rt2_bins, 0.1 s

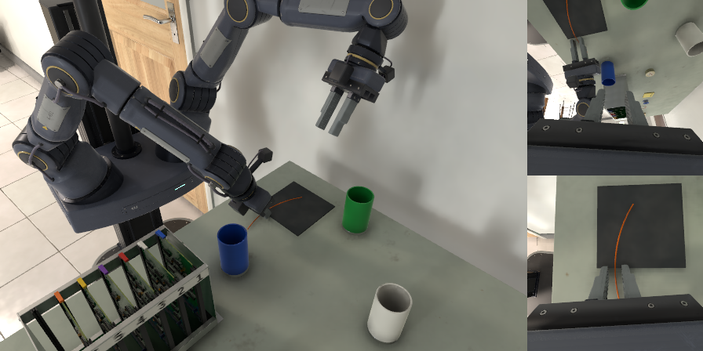R 453 142 816, -8 46 -88, 99 17 0, 20. L 563 226 1075, 4 -60 -80, 98 -14 15, 30. Camera 995 -276 1479, -61 48 -63, 62 78 -1

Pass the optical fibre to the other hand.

0 128 128 128 128 128 128 255 128 128 128 128 128 128 185
